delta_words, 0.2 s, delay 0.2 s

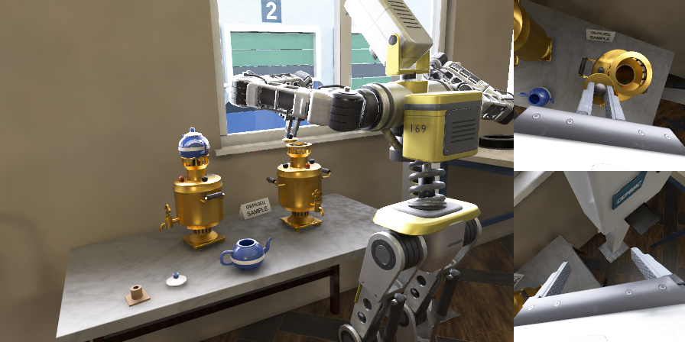R 695 103 1505, 3 83 56, 100 0 -5, 110. L 119 166 1326, -20 92 35, 88 0 48, 20. Base. Camera 565, -1 22 98, 100 6 0

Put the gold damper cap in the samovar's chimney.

R right 0 L right 48 down 5 away 45 tipaway 0 close 20
